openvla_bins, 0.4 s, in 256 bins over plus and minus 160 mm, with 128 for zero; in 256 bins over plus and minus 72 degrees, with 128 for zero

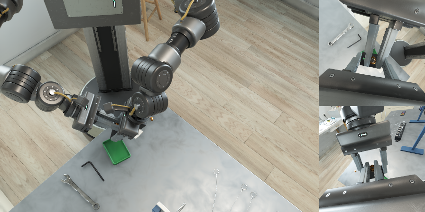R -133 55 868, 84 39 38, -14 83 -53, 13. L -132 73 896, -52 39 76, 14 -84 53, 59. Camera 959, 2 -54 -84

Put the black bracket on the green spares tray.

128 131 134 128 127 128 0 128 128 128 128 128 128 114
